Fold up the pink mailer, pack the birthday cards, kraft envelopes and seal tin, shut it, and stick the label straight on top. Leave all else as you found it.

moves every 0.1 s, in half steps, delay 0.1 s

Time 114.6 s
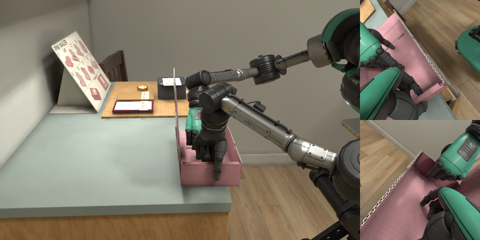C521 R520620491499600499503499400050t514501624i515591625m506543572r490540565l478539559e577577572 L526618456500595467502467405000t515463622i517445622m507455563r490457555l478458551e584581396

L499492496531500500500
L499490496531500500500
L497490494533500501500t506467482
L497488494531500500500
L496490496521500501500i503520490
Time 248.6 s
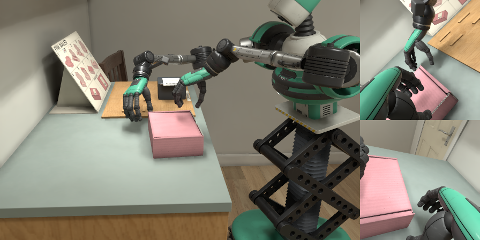C521 R471610549522594475455487412061t515509625i520584625m504585625r487586622l472587609e526581644 L510597541489599504598512481036t515479624i521429625m504427625r487428622l472426609e588549465

R490474547503496514500 L514480520510548524500t500501500i500501500m500501500
R490478547503496514500 L510484521508548523500t500497500i500503500m500504500r500503500l501503500
R487476544503496514500 L504486527510550521500t500498500i500501500m500501500
R487472541504498513500 L500486537513548521500t500492499i500504500m500501500
R486470534503498511500 L491494557516546518500t499500500i501500500
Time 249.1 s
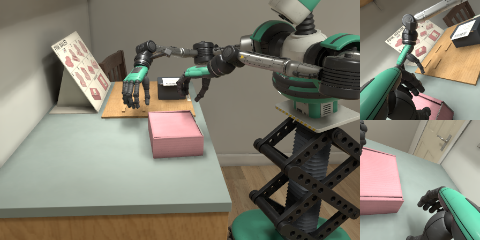C521 R467603561510597478460483410061t515509625i520584625m504585625r487586622l472587609e528578652 L512593547475595521577533445030t515476624i521431625m504429625r487432622l473430609e597554459

R486466525504498510500 L482500578518546516500t500497500i500502500m500502500
R484468518506498508500 L473508595521544513500t500501500i500499500m500502500
R484468513504500507500 L467512600521542513500t500498500i500502500m500501500
R484468510504500507500 L466514602521542513500t500501500i500499500m500501500
R486466511506500506500 L467514603521542510500
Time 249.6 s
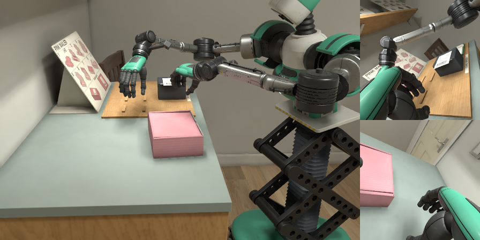C521 R463595567502598481462484409061t515509625i520584625m504585625r487586622l472587609e528574655 L506593570476586546546552428025t515473624i521433625m504431625r487432622l473430609e585564466

R486468511506498506500 L467514603521540510500i500499500e432600593
R486468511504498507500e494478497 L466514605521540513500e438586610
R486468511504500507500 L466516605521540513500e445574626
R489464511504500507500 L469514602523538511500e453556637
R494480508 L480532585527526510500e476554617
